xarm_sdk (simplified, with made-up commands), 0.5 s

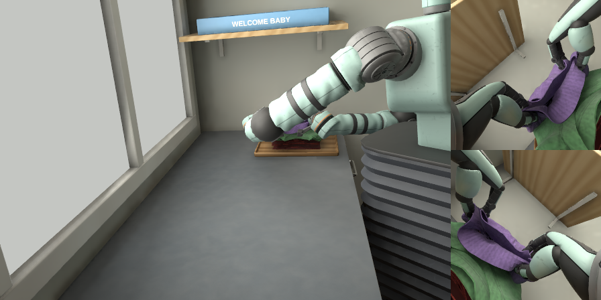R 489 -42 882, 59 -49 -64, 49 -41 77, 2, tips 13 27 104, 18 42 101, 4 41 107. L 581 37 883, 34 -69 -64, -28 58 -77, 1, tips 15 -29 105, 18 -43 106, 4 -41 105. Base. Camera -467 1080 1290, 76 -57 -32, -62 -78 -9
right.set_servo_cartesian([488.7, -41.7, 881.8, 129.8, 0.0, 50.3])
right.set_gripper_position(21)
right.move_thumb(12.7, 27.2, 104.4)
right.move_index(18.4, 42.2, 101.3)
right.move_middle(3.8, 41.4, 107.2)
left.set_servo_cartesian([580.5, 36.8, 882.6, -130.0, 0.2, -153.7])
left.set_gripper_position(6)
left.move_thumb(14.8, -28.6, 105.4)
left.move_index(17.7, -42.8, 105.7)
left.move_middle(3.9, -40.9, 104.7)
base.move(0.0, 0.0, 0.0)

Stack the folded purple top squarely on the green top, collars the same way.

right.set_servo_cartesian([486.6, -38.5, 874.7, 129.8, -0.1, 50.3])
right.set_gripper_position(5)
right.move_thumb(13.3, 38.8, 101.3)
right.move_index(17.1, 35.2, 97.8)
right.move_middle(3.6, 33.6, 103.6)
left.set_servo_cartesian([578.0, 40.1, 876.2, -130.0, 0.3, -153.7])
left.set_gripper_position(0)
left.move_thumb(16.6, -58.5, 90.4)
left.move_index(15.2, -23.6, 95.5)
left.move_middle(4.1, -32.3, 99.7)
base.move(-0.1, 0.0, 0.0)
